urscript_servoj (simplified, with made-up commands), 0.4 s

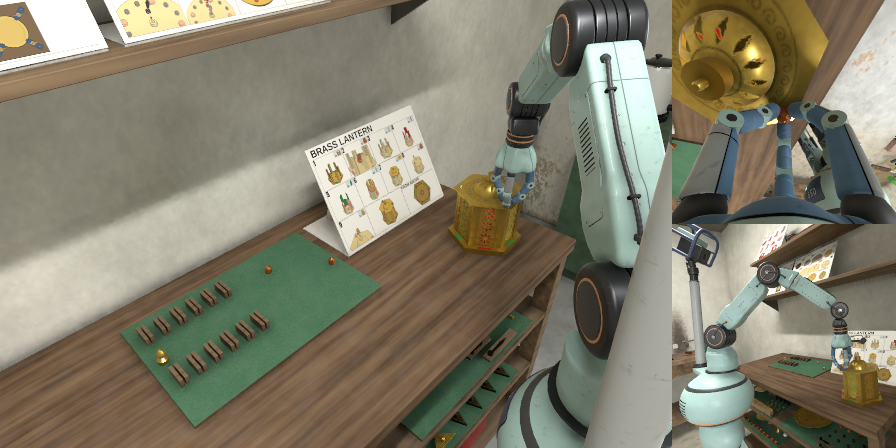R joints 49 39 88 5 50 139, 367 -422 965, 0 0 -100, -98 19 0, 12, tips 0 -14 146, 12 7 146, -12 7 146. Torso joints 312. Base. Camera -62 533 1587, 61 -55 -57, -69 -72 -5
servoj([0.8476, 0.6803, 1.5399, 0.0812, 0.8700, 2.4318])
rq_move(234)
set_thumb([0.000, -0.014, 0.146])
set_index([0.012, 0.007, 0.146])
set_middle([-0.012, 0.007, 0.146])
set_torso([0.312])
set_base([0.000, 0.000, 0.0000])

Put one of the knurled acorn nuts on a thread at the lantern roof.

servoj([0.8474, 0.6772, 1.5444, 0.0812, 0.8683, 2.7046])
rq_move(229)
set_thumb([0.000, -0.016, 0.146])
set_index([0.014, 0.008, 0.146])
set_middle([-0.014, 0.009, 0.146])
set_base([0.000, 0.000, 0.0001])
